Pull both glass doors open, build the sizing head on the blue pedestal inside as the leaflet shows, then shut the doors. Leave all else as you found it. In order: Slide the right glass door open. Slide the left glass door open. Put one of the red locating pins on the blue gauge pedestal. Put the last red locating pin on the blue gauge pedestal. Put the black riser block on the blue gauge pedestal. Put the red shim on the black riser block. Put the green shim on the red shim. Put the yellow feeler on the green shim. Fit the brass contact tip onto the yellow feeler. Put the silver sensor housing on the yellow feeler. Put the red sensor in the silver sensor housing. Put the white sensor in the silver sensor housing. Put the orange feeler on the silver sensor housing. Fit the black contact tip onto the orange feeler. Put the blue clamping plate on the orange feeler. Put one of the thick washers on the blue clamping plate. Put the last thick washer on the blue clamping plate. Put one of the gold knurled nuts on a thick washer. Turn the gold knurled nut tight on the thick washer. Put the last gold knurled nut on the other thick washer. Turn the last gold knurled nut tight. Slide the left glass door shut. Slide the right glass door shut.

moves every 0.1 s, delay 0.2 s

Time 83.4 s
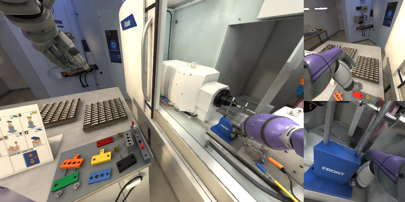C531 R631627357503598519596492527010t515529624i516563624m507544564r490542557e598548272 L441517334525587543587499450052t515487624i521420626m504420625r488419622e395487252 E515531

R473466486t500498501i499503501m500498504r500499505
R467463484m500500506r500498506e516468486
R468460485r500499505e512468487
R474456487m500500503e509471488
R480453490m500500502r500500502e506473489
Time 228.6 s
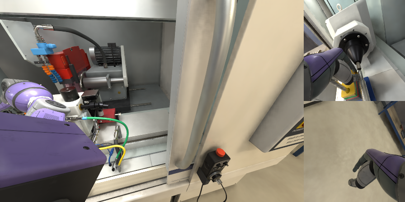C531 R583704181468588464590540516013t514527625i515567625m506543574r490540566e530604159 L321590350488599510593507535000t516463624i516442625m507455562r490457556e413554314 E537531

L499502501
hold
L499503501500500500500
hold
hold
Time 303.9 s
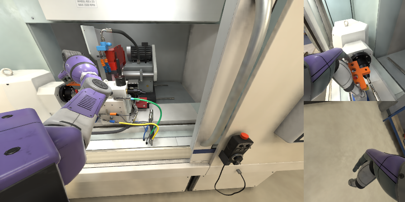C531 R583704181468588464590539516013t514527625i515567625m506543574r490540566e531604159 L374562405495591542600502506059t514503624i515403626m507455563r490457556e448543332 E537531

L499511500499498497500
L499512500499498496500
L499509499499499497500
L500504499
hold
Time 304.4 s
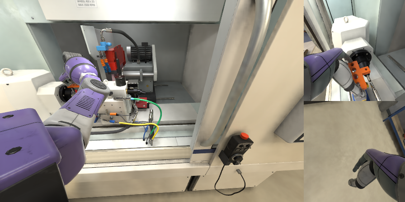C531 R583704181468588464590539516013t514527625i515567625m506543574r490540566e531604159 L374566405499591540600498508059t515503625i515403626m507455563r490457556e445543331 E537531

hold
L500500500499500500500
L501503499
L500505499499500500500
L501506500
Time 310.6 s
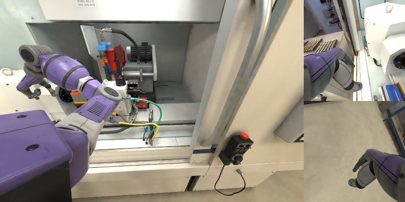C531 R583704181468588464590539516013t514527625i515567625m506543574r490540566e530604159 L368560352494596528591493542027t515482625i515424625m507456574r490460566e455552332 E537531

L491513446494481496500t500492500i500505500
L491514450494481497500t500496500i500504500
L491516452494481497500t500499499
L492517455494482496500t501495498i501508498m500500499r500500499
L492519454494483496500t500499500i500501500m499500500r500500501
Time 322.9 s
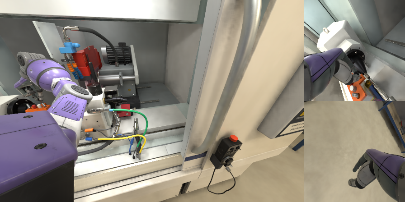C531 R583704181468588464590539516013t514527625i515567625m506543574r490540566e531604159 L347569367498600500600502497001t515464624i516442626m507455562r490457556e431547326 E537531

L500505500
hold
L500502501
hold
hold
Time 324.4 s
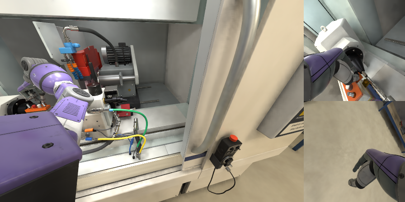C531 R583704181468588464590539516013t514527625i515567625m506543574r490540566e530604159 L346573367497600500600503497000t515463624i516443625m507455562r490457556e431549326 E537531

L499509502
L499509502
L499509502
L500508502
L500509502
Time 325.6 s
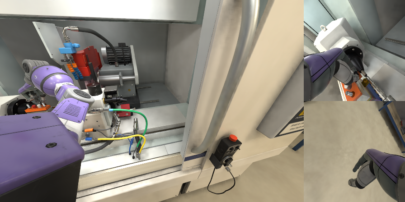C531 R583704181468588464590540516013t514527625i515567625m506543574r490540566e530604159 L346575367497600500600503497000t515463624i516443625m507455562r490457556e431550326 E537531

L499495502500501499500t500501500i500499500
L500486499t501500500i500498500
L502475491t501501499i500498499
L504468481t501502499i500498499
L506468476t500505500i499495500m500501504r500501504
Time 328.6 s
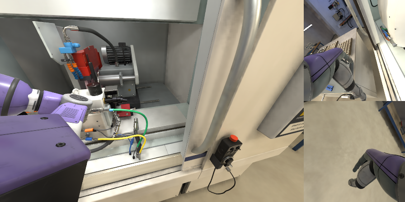C531 R583704181468588464590539516013t514527625i515567625m506543574r490540566e530604159 L356564272499600499579501561068t515509624i515397625m506456574r490460566e428554323 E537531

L496515445499484500500
L498516445499484500500
L501518445499484500500
L504519446499485501500
L506520447499486501500
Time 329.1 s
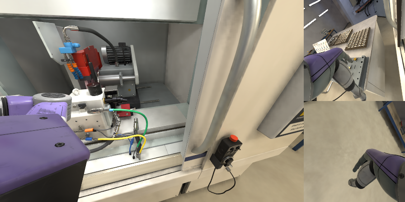C531 R583704181468588464590539516013t514527625i515567625m506543574r490540566e530604159 L355572243500600498558501582068t515509624i515397625m506456574r490460566e415548316 E537531

L509522447499486500500
L511523449500487500500
L514524448500488500500
L515524449499489501500
L517525450499489501500
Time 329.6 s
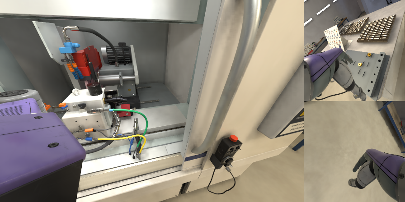C531 R583704181468588464590539516013t514527625i515567625m506543574r490540566e531604159 L360583216501600499537501593068t515509624i515397625m506456574r490460566e402541306 E537531

L519525452499489500500
L520526452499489500500
L520525453499490500500
L522526453499489500500
L522526455499489500500e484492453
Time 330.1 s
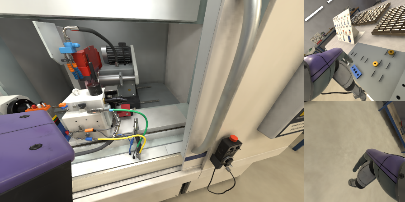C531 R583704181468588464590539516013t514527625i515567625m506543574r490540566e530604159 L370596191501600498519502598068t515509624i515397625m506456574r490460566e391534287 E537531

L522525457499489500500
L519522460499490501500
L516519468500492501500
L513515474500493500500
L507508486499496500500
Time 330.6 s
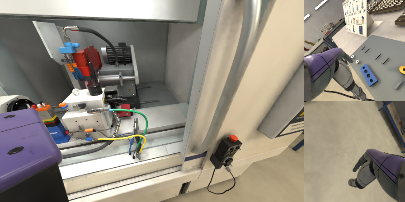C531 R583704181468588464590539516013t514527625i515567625m506543574r490540566e530604159 L381608170501600498501502600068t515509624i515397625m506456574r490460566e384532264 E537531

hold
hold
hold
hold
hold
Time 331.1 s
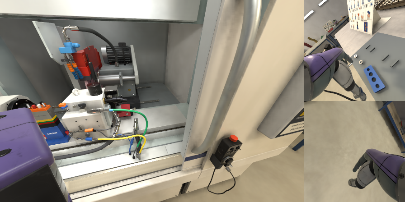C531 R583704181468588464590539516013t514527625i515567625m506543574r490540566e530604159 L382610167501600497497503600068t515509624i515397625m506456574r490460566e384533260 E537531

L492512499
L485524499
L483530499500500501500
L485527499
L490524500
L494520500
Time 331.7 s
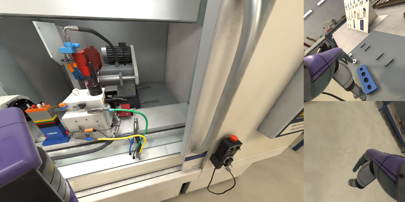C531 R583704181468588464590539516013t514527625i515567625m506543574r490540566e531604159 L376621166500600498497502600068t515509624i515397625m506456574r490460566e384537257 E537531

L497517500
L498515500
L499509500
hold
hold
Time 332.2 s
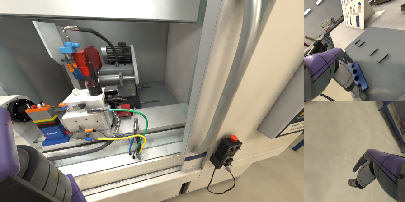C531 R583704181468588464590539516013t514527625i515567625m506543574r490540566e530604159 L375629166500600497497503600068t515510624i515397625m506456574r490460566e384541254 E537531

Lt500494501i500503501
Lt500492501i500505501
hold
Lt501492501i500503500
Lt501492501i500504500
Lt501493502i500502501
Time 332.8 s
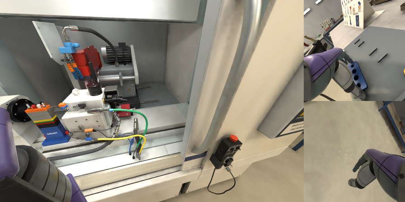C531 R583704181468588464590539516013t514527625i515567625m506543574r490540566e530604159 L374629166500600498497502600064t515508623i515402626m506456574r490460566e384541254 E537531

Lt500487503i500508502m500500498r500500498
Lt501480503i501515502m500500497r500500497
Lt501478502i501517501m500500497
Lm500500497r500500497
Lm500500497r500500497
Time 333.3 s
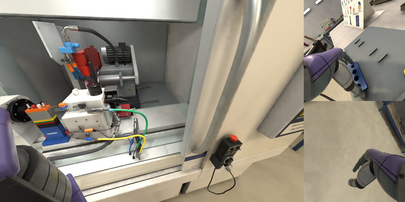C531 R583704181468588464590539516013t514527625i515567625m506543574r490540566e530604159 L374629166500600498497502600060t515506624i515406627m506456571r490460564e384541254 E537531

Lm500500497
Lm500500497r500500497
hold
L501501499m500500497r500499497
L501499499
L500495499m500500497r500499498
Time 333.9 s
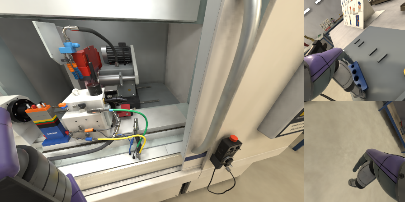C531 R583704181468588464590539516013t514527625i515567625m506543574r490540566e530604159 L374629166500600498497502600060t515506624i515406626m506456567r490460559e384541254 E537531

L500488500
L500473500e499486508
L500459502500501500500m500499499r500499499e500480514
L496452512500503500500e501480525
L492453524500505500500e504484537
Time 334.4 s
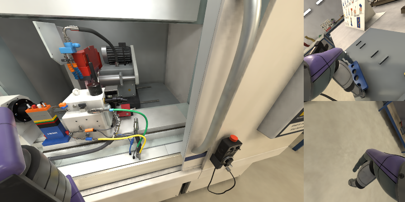C531 R584704181468588464591539516013t514527625i515567625m506543574r490540566e531604159 L375621166500600497497503600059t515504624i515405626m506456563r490458557e384537257 E537531

L487463537500507499500
L484470546500509499500
L483475551501511499500
L483476551501511500500
L484476550500510500500
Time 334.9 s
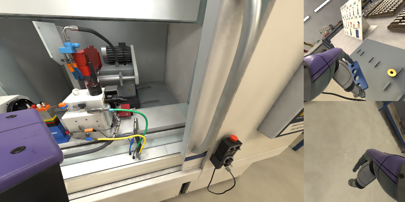C531 R583704181468588464590539516013t514527625i515567625m506543574r490540566e530604159 L369601183500600497509503600059t515504624i515404626m506455563r490457556e388533281 E537531

L483476551500510500500
L484476551501510500500
L486477551501510500500
L487477552500511500500
L489478553500511499500
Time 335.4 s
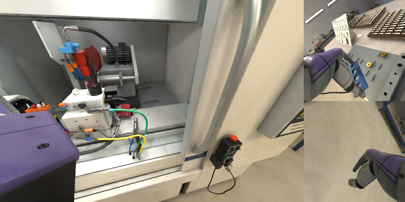C531 R583704181468588464590539516013t514527625i515567625m506543574r490540566e530604159 L361589208499600497527503596059t515504624i515404626m506455563r490457556e400539303 E537531

L490480554501511499500
L492481555501511500500
L494481555501511500500e528518520
L496482557501512500500
L498484555501512500500
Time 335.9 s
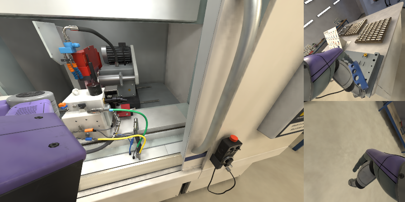C531 R583704181468588464590539516013t514527625i515567625m506543574r490540566e531604159 L356578236499600497545503589059t515504624i515404626m506455563r490457556e415548317 E537531

L500485556501513500500
L502486557500513500500
L502487557500513500500
L502488557501513499500
L501489558501514499500
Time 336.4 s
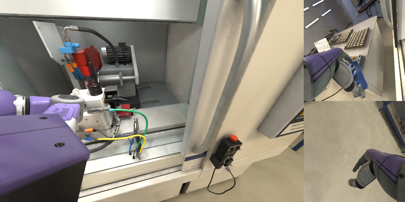C531 R583704181468588464590539516013t514527625i515567625m506543574r490540566e531604159 L356571265498600497563504577059t515504624i515404626m506455563r490457556e430555324 E537531

L499490559501514500500
L498491559501513500500e515504505
L498492558501512500500
L497493556500512500500
L496494557500512500500
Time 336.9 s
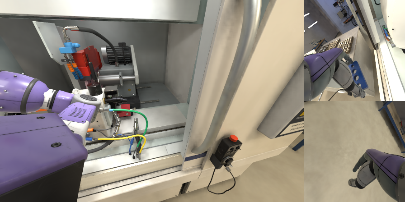C531 R583704181468588464590539516013t514527625i515567625m506543574r490540566e530604159 L355566294498600498579503561059t515504624i515404626m506455563r490457556e438556327 E537531

L495494558501511500500
L495495557501511500500
L494495558501511500500
L493496557501510500500
L492496557501510500500
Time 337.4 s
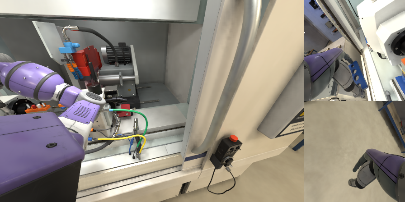C531 R583704181468588464590539516013t514527625i515567625m506543574r490540566e530604159 L353563324498600498590503543059t515504624i516404626m506455563r490457556e440553328 E537531

L492497553501510500500t500482502i500517502r500499500
L493497549501510501500
L494498540501509501500
L495498531501507501500
L497498517
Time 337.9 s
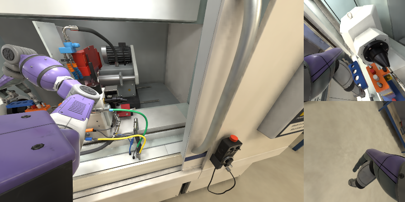C531 R583704181468588464590539516013t514527625i515567625m506543574r490540566e530604158 L350561351498600498596503527059t515504625i515404626m506455563r490457556e435546328 E537531

L498499507
hold
hold
hold
L500502500
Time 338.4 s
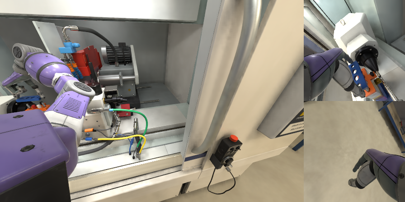C531 R583704181468588464590539516013t514527625i515567625m506543574r490540566e530604159 L349561358497600499597503523059t515504625i515404626m506455563r490457556e433544327 E537531

L500504500501501499500
L500505500
L500505500
L500505501
L500505501500500499500
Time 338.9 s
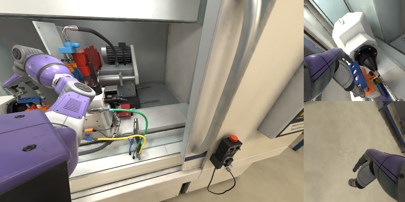C531 R583704181468588464590539516013t514527625i515567625m506543574r490540566e530604159 L349563358498600500598502522059t515504625i515404626m506455563r490457556e434545327 E537531

L499505500500501499500
L499506500
L500506500
L500505500
L500505500
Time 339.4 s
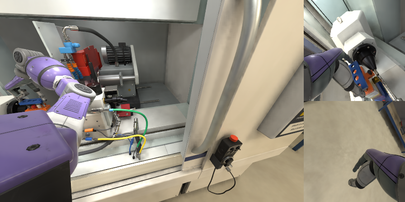C531 R583704181468588464590539516013t514527625i515567625m506543574r490540566e530604159 L349566358499600500598501521059t515504625i515404626m506455563r490457556e434546327 E537531

L500505500
L500505500
L500505500
hold
hold
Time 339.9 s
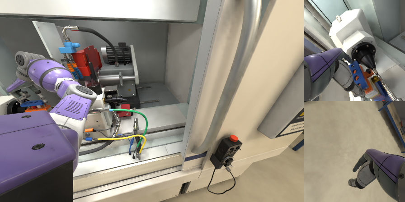C531 R583704181468588464590539516013t514527625i515567625m506543574r490540566e530604159 L348569358499600500598501521059t515504625i515404626m506455563r490457556e434548327 E537531

hold
L500506500
L500512500
L500512500t499483501i501519502
L500509500
hold
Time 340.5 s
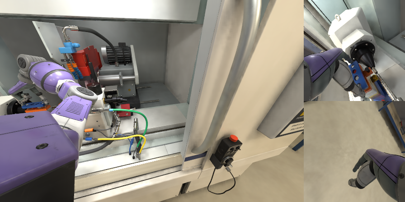C531 R583704181468588464590539516013t514527625i515567625m506543574r490540566e530604159 L349572358499600500598501521059t515504625i515404626m506455563r490457556e435550327 E537531

hold
L500500500
hold
Lt500486502i500513502
Lt500495501i500504501
Lt500501500i500499500
Lt500501500
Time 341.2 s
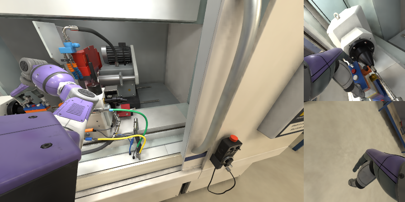C531 R583704181468588464590539516013t514527625i515567625m506543574r490540566e530604159 L349574358499600500598501521060t514505624i515404626m506455563r490457556e435550327 E537531

Lt500502500i500499500
Lt500502500i500498500
Lt500504499i500496499m500501502r500501501
Li500496499m500501505r500502505
Lt501502500i500496499m500502507r500501505
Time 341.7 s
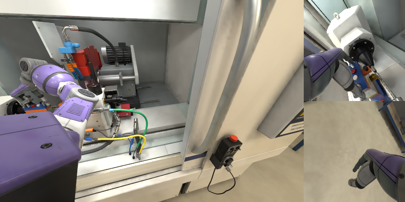C531 R583704181468588464590539516013t514527625i515567625m506543574r490540566e530604159 L349574358499600500598501521065t514508624i515402626m506455563r490457556e435550327 E537531

Li500497499m500501507r500501505
Lm500500506r500501505
Lr500501504
Lm500499502r500501503
Lm500500501
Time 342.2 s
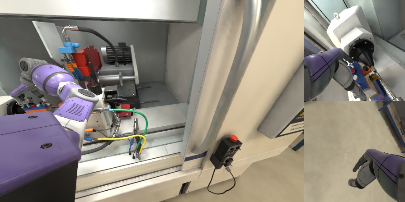C531 R583704181468588464590539516013t514527625i515567625m506543574r490540566e530604159 L349574358499600500598501521068t515511623i515398625m506457572r490459564e435550327 E537531

Lm500500501
Lr500500501
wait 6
L501498499
L502487493
L503474485
L505465478
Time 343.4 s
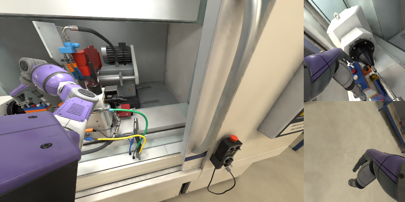C531 R583704181468588464590539516013t514527625i515567625m506543574r490540566e530604158 L349572357499600500598501521068t515511624i515398625m506456574r490460566e435550327 E537531

L506464474
L506468476
L504475481
L502486490
hold
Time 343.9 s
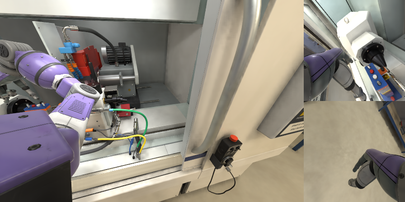C531 R583704181468588464590539516013t514527625i515567625m506543574r490540566e530604159 L351555346498600500598501521068t515511624i515398625m506456574r490460566e437546329 E537531

hold
hold
Lm500500501
Li503498500m499499512
Lt500501500i506497500m499490532
Li507497499m499461546
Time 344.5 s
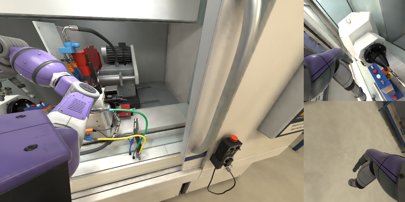C531 R583704181468588464590539516013t514527625i515567625m506543574r490540566e530604159 L352554345499600500598501521068t515511624i516397625m506457577r490460566e436545328 E537531

Lt500501500i506498500m501441537
Lt500501500m501455518
Lm501475502
Lm500489500
Lm500493500
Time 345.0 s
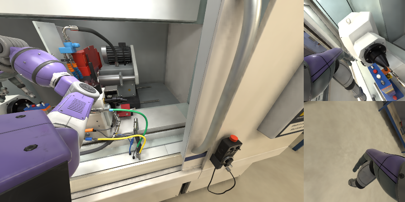C531 R583704181468588464590539516013t514527625i515567625m506543574r490540566e530604159 L352554345499600500598501521096t515512623i524395624m506401626r490460566e436545328 E537531

Lm500496500
B497499508
B489497524
B481494542
B474491557
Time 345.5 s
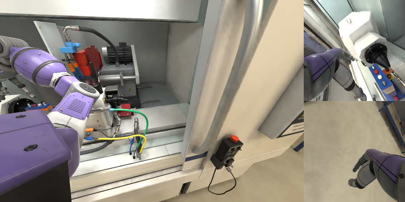C532 R583704180468588464590540516013t514527625i515567625m506543574r490540566e530604157 L351554345498600500598502521096t515512623i524394624m506394625r490460566e436545327 E537531

B471489564
B472490563
B477492553
B484495537
B493497517
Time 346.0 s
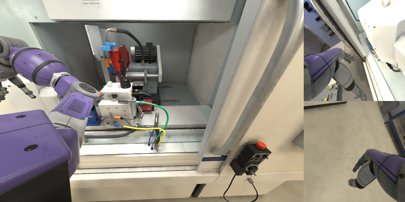C531 R583704181468588465591539516013t514527625i515567625m506543574r490540566e531604159 L352554345499600500598501521096t515512623i524394624m506394625r490460566e437545329 E537531

hold
hold
hold
hold
L499500498
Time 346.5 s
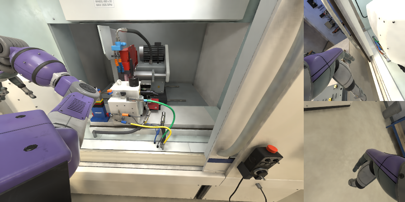C532 R583704181468588464590539516013t514527625i515567625m506543574r490540566e530604158 L352554345499600500598501521096t515512623i524394624m506394625r490460566e436545328 E537531

hold
hold
hold
hold
hold
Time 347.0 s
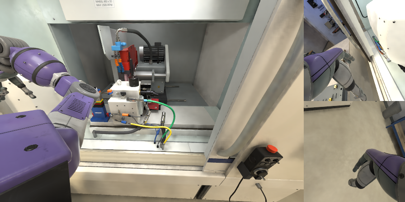C531 R583704181468588464590539516013t514527625i515567625m506543574r490540566e530604159 L352554345499600500598501521096t515512623i524394624m506394625r490460566e436546329 E537531

L502501484500497500500t500493501i500506501m500503500
L504502467500494500500t500487501i500511501m500508500
L506503452500492500500t500485501i500514501m500512500
L507504445500492500500t500487500i500512500m500512500
L507505442500491500500t500487500i500511500m500512500
L506505441499490499500t500486500i500511500m500512500
L504506441499490499500t500485500i500512500m500512500
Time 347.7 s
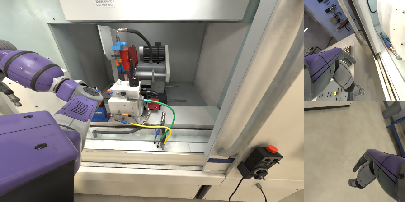C531 R583704181468588464590539516013t514527625i515567625m506543574r490540566e530604159 L354556325498600501595502532071t515495624i524411626m506407625r490460566e439551329 E537531

L503507439499489499500t500488500i500512500m500512500
L502507441499489500500t500497500i500507500m500512500
L502508440499489500500t500499500i500506500m500505500
L500509441500489499500t500498500m500505500
L498510443500489499500t500495499i500504499m500502499r500500499
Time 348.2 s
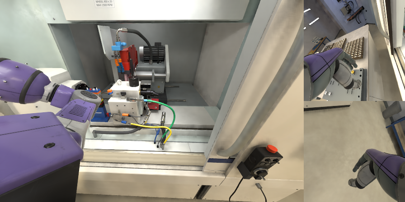C531 R583704181468588464590539516013t514527625i515567625m506543574r490540566e530604159 L356559294498600500587501549037t515479624i524427626m506426626r490460566e435552327 E537531

L496512441499488500500t500499500i500501500m500502500r500500499
L495514441499488500500t500497500i500502500m500502500
L494515442499487500500t501492498i499504499m500505499r500500498
L494516444500487500500t500501500i500499500m500501500r500500501
L496518445500487500500
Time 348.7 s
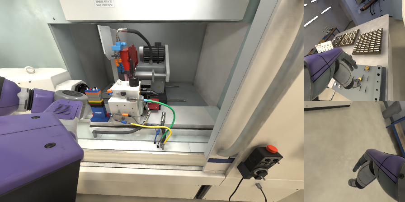C531 R583704181468588464590539516013t514527625i515567625m506543574r490540566e530604158 L355565264499600500576500565030t515476624i524431625m506429625r490460565e423549322 E537531

L499521444500488500500
L503522446499489500500
L507523447499489500500
L510524448499490500500
L512526448499491500500
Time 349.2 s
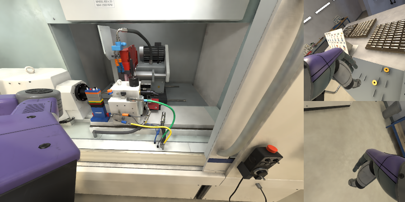C531 R583704181468588464590539516013t514527625i515567625m506543574r490540566e530604159 L354575236500600501560500580032t515477624i524430625m506430625r490460566e410543313 E537531

L515527449499492500500
L517527450500492500500
L518527452500492501500
L519528452499492500500
L521529453499493500500
